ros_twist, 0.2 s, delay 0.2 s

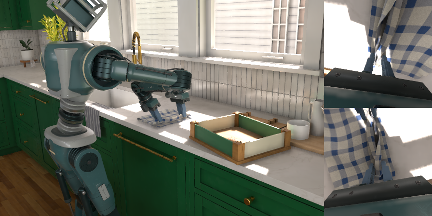R 395 -121 31, 43 -15 -89, -9 -99 12, 21. L 548 -139 24, 9 -11 -99, 10 99 -10, 21. Base. Camera -622 -1368 545, 62 74 -27, 76 -65 -4

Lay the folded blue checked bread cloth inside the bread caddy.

right_twist: {linear: {x: -0.001, y: -0.099, z: 0.027}, angular: {x: -0.59, y: 0.06, z: 0.00}}
right_gripper: {position: 0.021}
left_twist: {linear: {x: -0.005, y: -0.098, z: 0.022}, angular: {x: -0.58, y: 0.05, z: 0.00}}
left_gripper: {position: 0.021}
cmd_vel: {linear: {x: 0.000, y: 0.000}, angular: {z: 0.00}}
